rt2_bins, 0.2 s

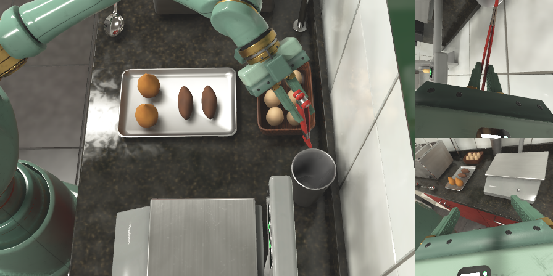R 387 -62 284, 18 85 -50, 97 -24 -6, 110. L 640 530 383, 82 -5 -57, 20 96 21, 13. Camera 869 120 1234, -33 27 -90, 70 71 -4

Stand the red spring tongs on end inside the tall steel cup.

0 128 128 128 128 128 128 0 137 137 128 104 118 142 255
